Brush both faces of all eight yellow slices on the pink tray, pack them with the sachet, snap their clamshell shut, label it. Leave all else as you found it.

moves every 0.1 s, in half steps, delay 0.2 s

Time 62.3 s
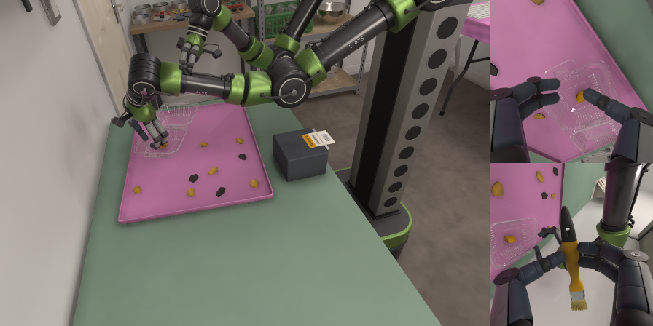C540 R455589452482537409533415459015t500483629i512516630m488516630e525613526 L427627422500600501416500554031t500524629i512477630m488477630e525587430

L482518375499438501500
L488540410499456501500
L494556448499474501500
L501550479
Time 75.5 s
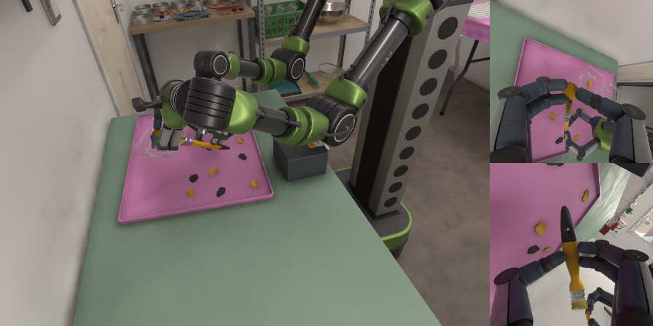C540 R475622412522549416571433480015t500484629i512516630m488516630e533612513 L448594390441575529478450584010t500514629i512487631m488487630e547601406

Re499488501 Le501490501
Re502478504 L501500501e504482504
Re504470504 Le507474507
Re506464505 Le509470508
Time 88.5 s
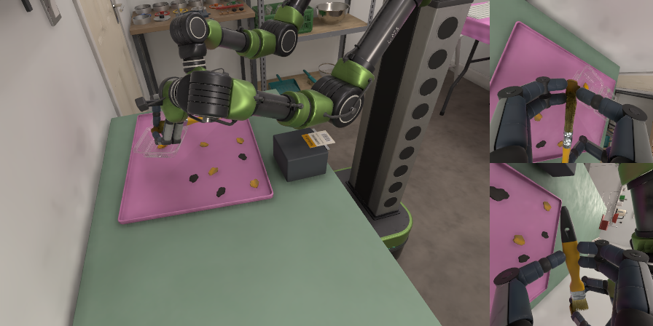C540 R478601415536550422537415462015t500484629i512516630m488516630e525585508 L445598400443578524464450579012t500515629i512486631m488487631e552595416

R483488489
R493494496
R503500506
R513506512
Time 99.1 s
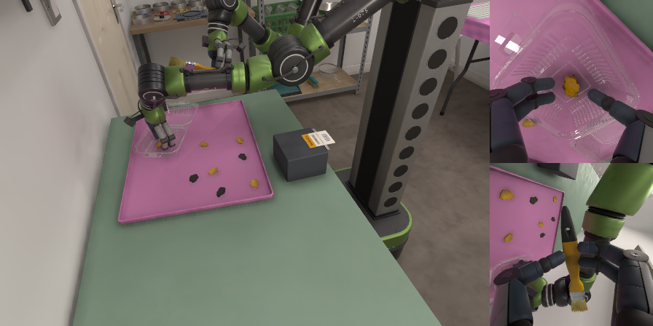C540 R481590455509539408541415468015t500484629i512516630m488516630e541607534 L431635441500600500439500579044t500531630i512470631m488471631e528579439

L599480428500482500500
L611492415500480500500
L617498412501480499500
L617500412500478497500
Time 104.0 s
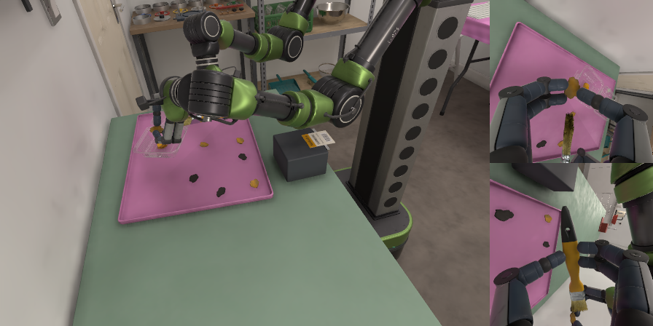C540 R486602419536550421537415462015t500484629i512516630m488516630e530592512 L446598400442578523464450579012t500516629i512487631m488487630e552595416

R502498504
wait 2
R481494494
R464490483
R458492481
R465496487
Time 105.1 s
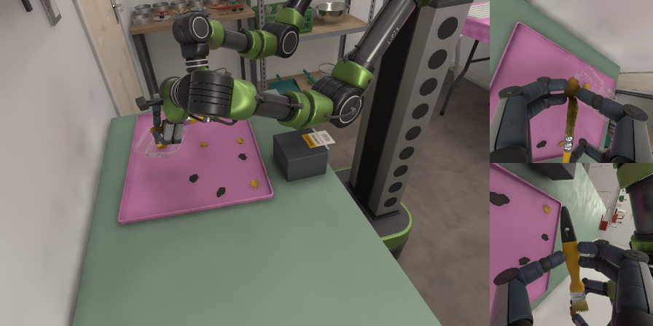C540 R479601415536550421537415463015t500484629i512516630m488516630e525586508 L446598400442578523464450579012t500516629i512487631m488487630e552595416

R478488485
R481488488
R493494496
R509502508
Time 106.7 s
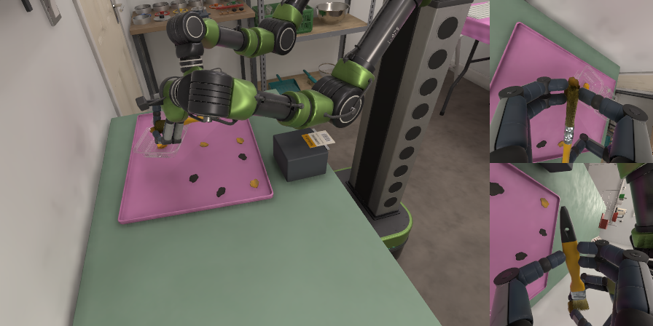C540 R476600413536550421536415462015t500484629i512516630m488516630e523583506 L446598400442578523464450579012t500516629i512487631m488487630e552595416

R515506514
R521508519
R523508519
R522508517
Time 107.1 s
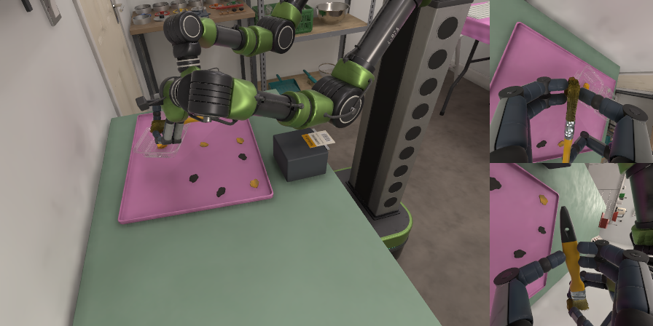C540 R476600413536550421536415462015t500484629i512516630m488516630e523584507 L446598400442578524464450579012t500516629i512487631m488487630e552595416

R522510517
R523508519
R536508525
R545512531499498501500
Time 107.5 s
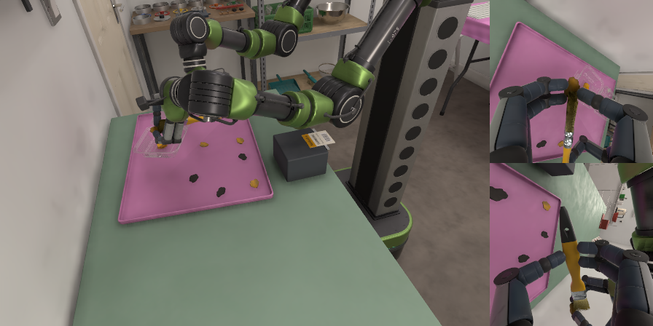C540 R479602415535550421536415462015t500484629i512516630m488516630e526588509 L446598400442578524464450579012t500516629i512487631m488487630e552595416

R524532533495492512500
R490556534488484525500 Lt500494496i500503498m500504498
R460576534484478535500
R446588535482474540500
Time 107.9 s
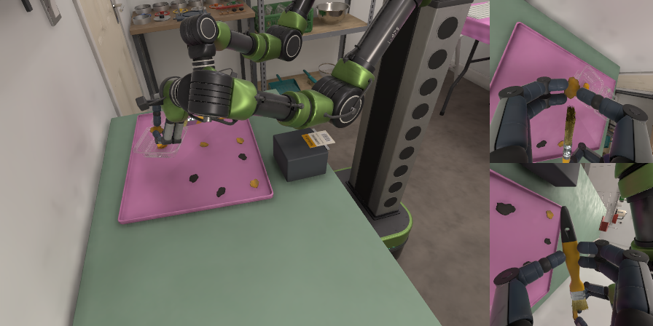C540 R484605420536550421540416464015t500484629i512516630m488516630e530594513 L446598400442578524464450579012t500516629i512487631m488487630e552595416

R441590535482474543500
R442584531482476540500
R441548508487482529500
R446510485492490517500m500491497
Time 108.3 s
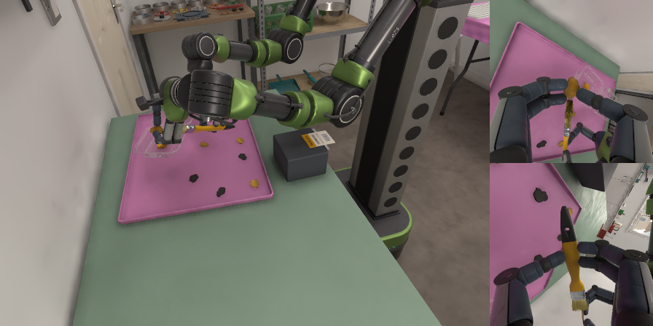C540 R475619424536550421561423479015t500484629i512516630m488516630e531597519 L446598400442578523464450579012t500515628i512487631m488487630e552595416

R458482475
R476476478
R485480484
R487482485
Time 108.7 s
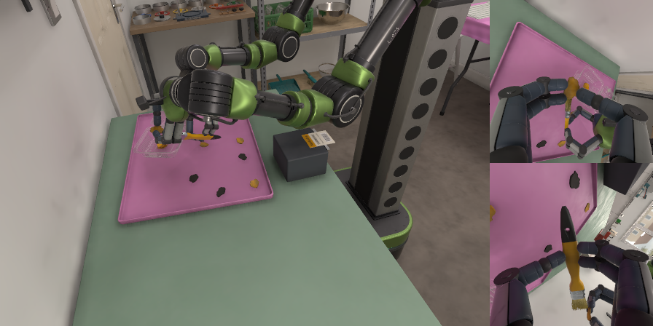C540 R467622423536550421569429487015t500484629i512516630m488516631e526593517 L446598400442578523464450579012t500515628i512487631m488487630e552595416

R482484487
R481486485
R480486487
R481486488
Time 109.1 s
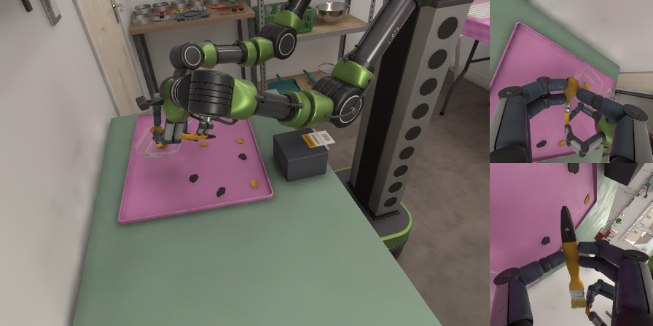C540 R464619420536550421569429487015t500484629i512516630m488516631e524589514 L446598400442578523464450579012t500515628i512487631m488487630e552595416

R493492496
R507498507
R519506515m500491495
R525510520 Lt500495498
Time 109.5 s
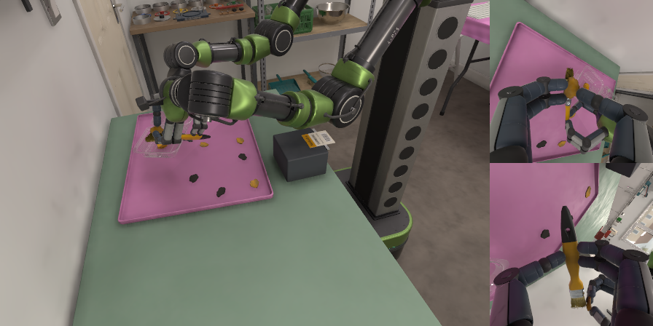C540 R462618418536550421569429487015t500484629i512516630m488516631e522587513 L446598400442578523464450579012t500515628i512487631m488487630e552595416

R525508520
R523510519
R510502509
R497496497
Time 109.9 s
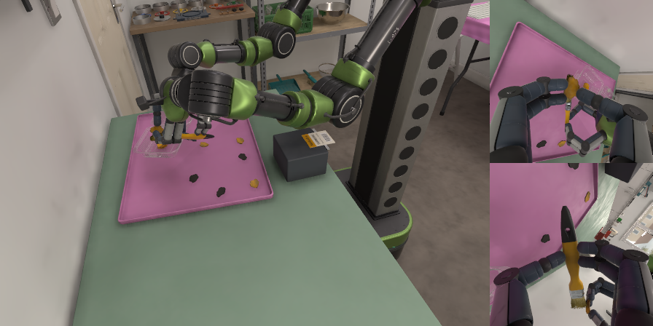C540 R465619421536550421569429486015t500484629i512516630m488516631e525591516 L446598400442578523464450579011t500515629i512487631m488487630e552595416

R485490489
R480488487
R478488485
R480486487
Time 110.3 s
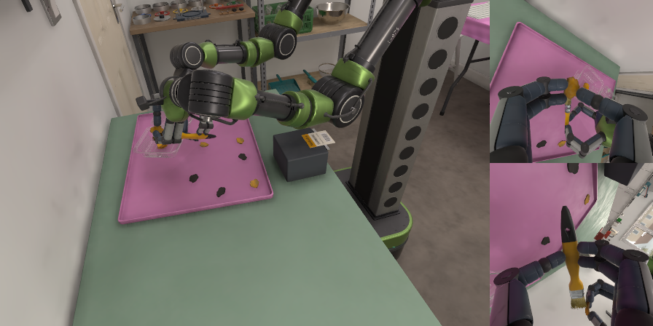C540 R465619420536550421569429486015t500484629i512516630m488516631e524590515 L446598400442578523464450579011t500515629i512487631m488487630e552595416

R491492495
R506498505
R518504513
R522506517
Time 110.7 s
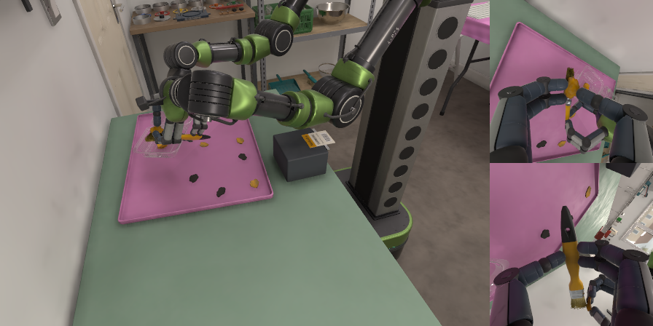C540 R462618418536550421569429487015t500484629i512516630m488516631e522587513 L446598400442578523464450579011t500515629i512487631m488487630e552595416

R522506517
R522508517
R522508517
R523510519
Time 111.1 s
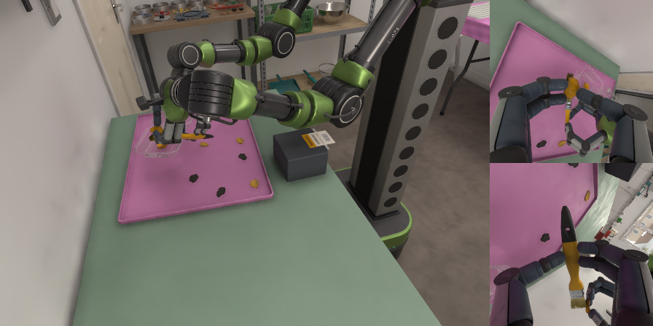C540 R465619420536550421569429486015t500484629i512516630m488516631e525591515 L446598400442578523464450579011t500515629i512487631m488487630e552595416

R529520527
R533526535
R528524531
hold
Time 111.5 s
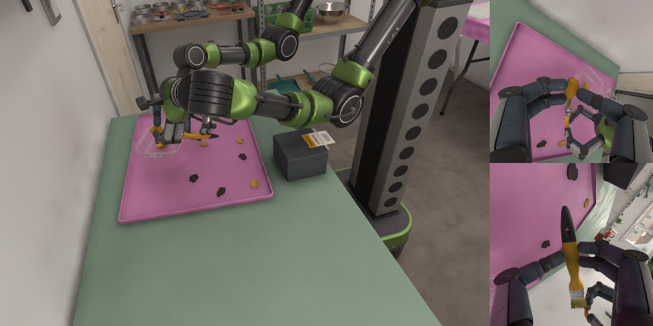C540 R468622423536550421569429486015t500484629i512516630m488516631e529595518 L446598400442578524464450579011t500515629i512487631m488487630e552595416

hold
hold
L501498501
hold
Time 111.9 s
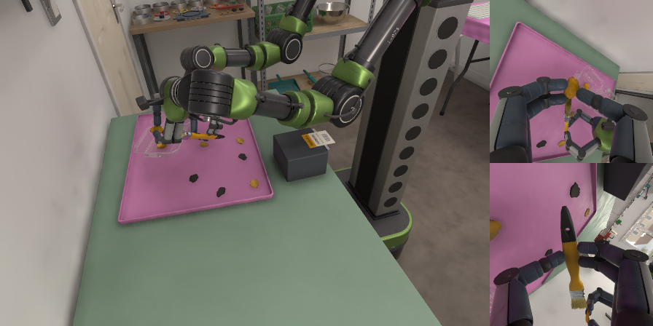C540 R471624426536550421569429486015t500484629i512516630m488516631e531597520 L446598400442578523464450579011t500515629i512487631m488487630e552595416

R502494507500502500500
R497466533498514493500
R491434563498528487500 L500500508500500497500
R488408587496540480500 L489518539495498485500
R487396597496544478500 L475538572489494471500
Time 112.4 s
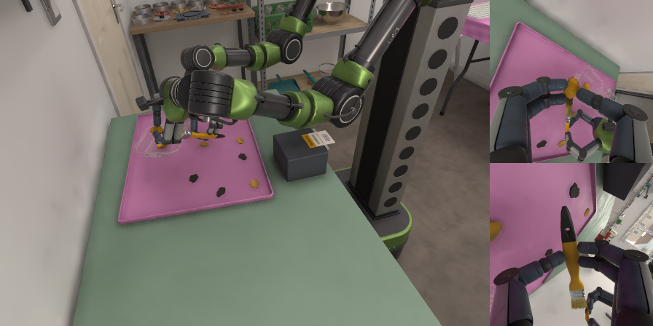C540 R470622428534549420567428484015t500484629i512516630m488516631e532599523 L446598400442578524464450579011t500515629i512487631m488487630e552595416

R487392600496546475500 L463554599486492460500
R486390601496546475500t500511495m500490494 L459562612482492454500
R487390600496546475500 L457564615481492453500
R488396595496542478500 L458564616482492451500
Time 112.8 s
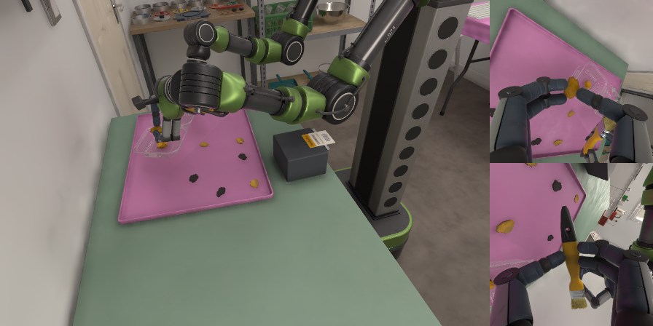C540 R468606442519545413553420471015t500484629i512516630m488516630e533602529 L442605410455587518455460580011t500515629i512487631m488487630e547593422

R493424570498530485500 L458564616482490451500
R498456541 L460564615482490454500
L462568606483492457500
R500492506500502497500 L467572592486494462500
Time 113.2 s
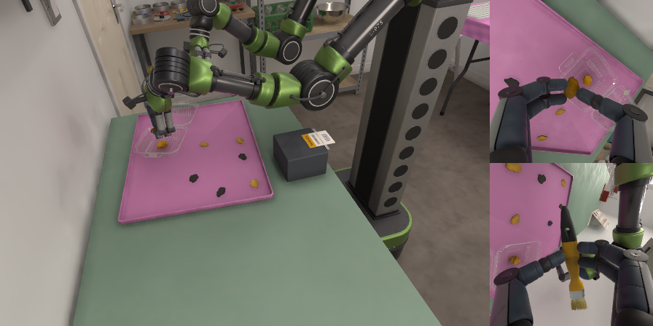C540 R465591456505542409537415462015t500483629i512516630m488515630e532603533 L435616428480598508444482580011t500515629i512487631m488487630e536586432

L480570563490496475500
L493564534
L499558513
L502552504
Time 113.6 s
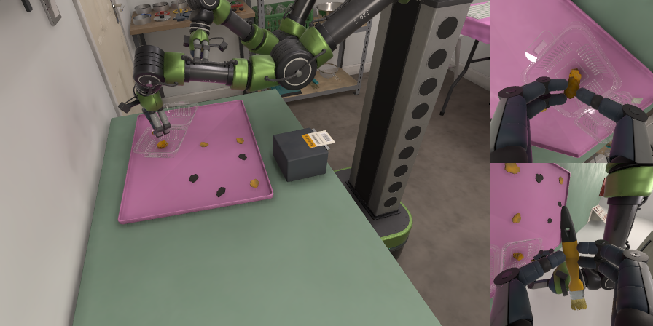C540 R465590457504542409535414462015t500483629i512516630m488515630e531602533 L430627441499600501439499579011t500515629i512487631m488487630e527577438

L501542501
L504532501
hold
L503508500
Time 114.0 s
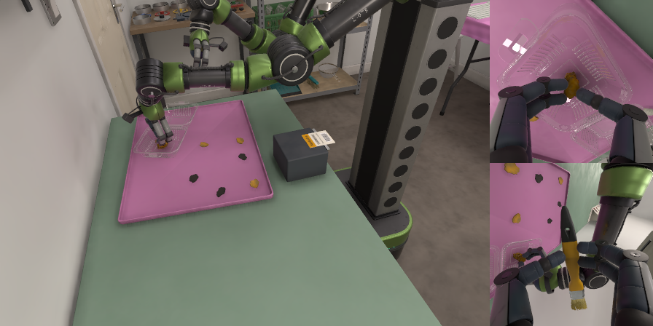C540 R465590457504542409535414462015t500483629i512516630m488515630e531602533 L430635442500600500439500579011t500515629i512487631m488487630e527577439

hold
hold
hold
hold
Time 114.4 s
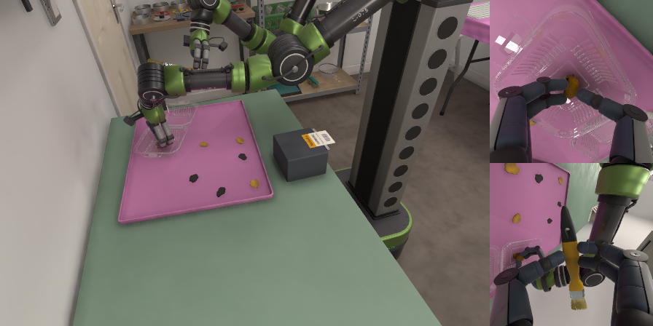C540 R465590457504542409535414462015t500483629i512516630m488515630e531602533 L430637442500600500439499579011t500515629i512487631m488487630e527577439

hold
hold
R501498499
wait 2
Lt500497498i500502499m500502499
Rt500512494i500489494 Lt500499500i500501500m500501500
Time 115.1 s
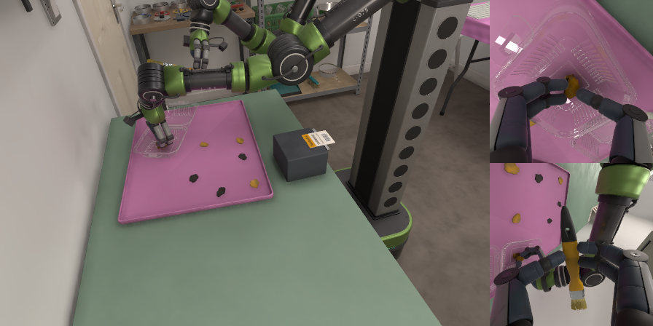C540 R465590457504542409535414462015t500483629i512516630m488515630e531602532 L430637442499600500439499579011t500515629i512487631m488487630e527577439

Lt500502500i500498500m500499500
L506504500t500503500i500497500m500497500
Lt500505500i500495500m500495500
Lt500509501i500489501m500490501
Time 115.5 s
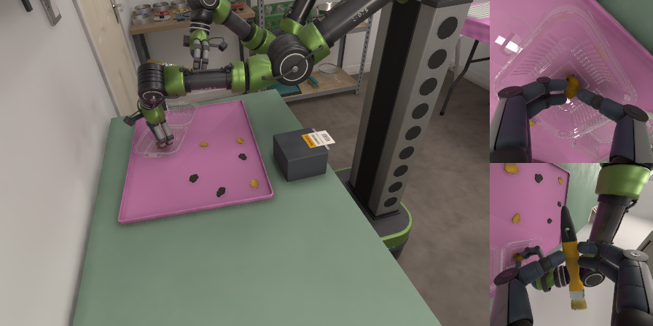C540 R465590457504542409535414462015t500483629i512516630m488515630e531602532 L430637442500600500439499579013t500516628i512486630m488486630e527577439

Lt500514501i500483500m500487500
Lt500511501m500487500
Li500492500
Li500498500m500496500
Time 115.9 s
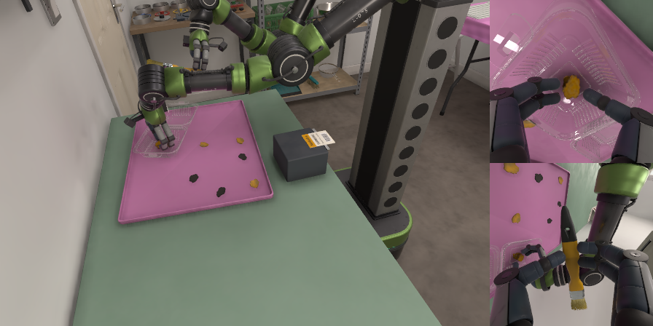C540 R465590457504542409535414462015t500483629i512516630m488515630e531602532 L430637442500600500439500579039t500529629i512472631m488474630e527577439

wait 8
L501492501
L503482500
L513464501500504500500
L534446499500514500500
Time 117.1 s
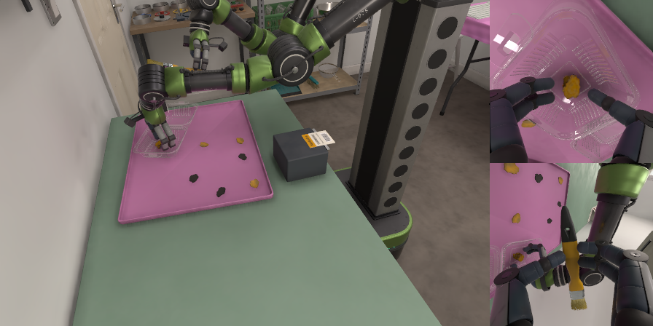C540 R465590457504542409535414462015t500483629i512516630m488515630e531602532 L430637442500600500439500579045t500531630i512470631m488470630e527577439

L566446499500530500500
L603462497500548500500
L630486494499560499500
L643500495499566499500
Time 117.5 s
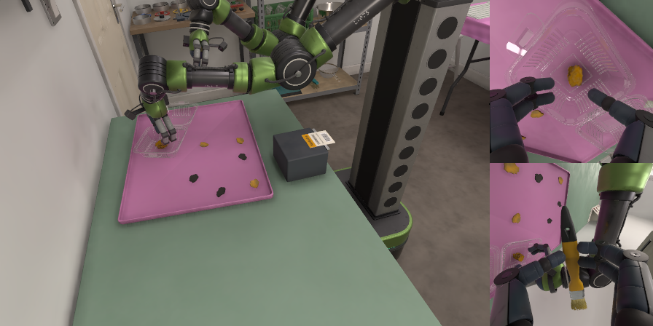C540 R465590457504542409535414462015t500483629i512516630m488515630e531602532 L436630442499600500446499584045t500531630i512470631m488470630e533584439

L630518494500560497500
L599540496500546497500
L564546499500530497500
L533536500
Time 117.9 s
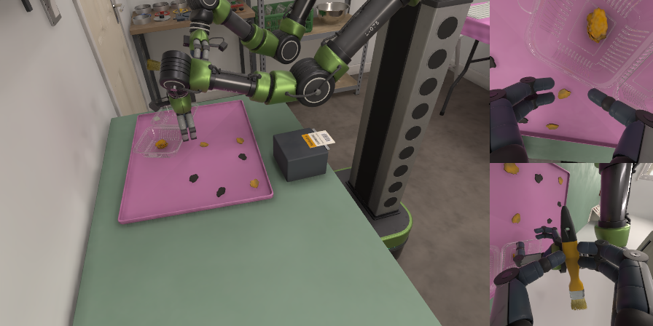C540 R465590457504542409535414462015t500483629i512516630m488515630e531602532 L456630441499600500476500597045t500531630i512470631m488470630e545596438

hold
hold
hold
hold
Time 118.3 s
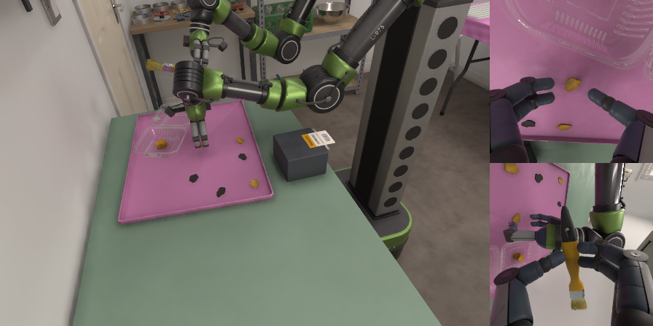C540 R465590457504542409535414462015t500483629i512516630m488515630e531602532 L461636441500600500486500599045t500531630i512470631m488470630e548598439

L504514504t500496500i500504500m500504500
L506528505503500500500t500495500i500505500m500505500
L506536505t500495500i500505500
L504532504t500495500i500505500m500505500
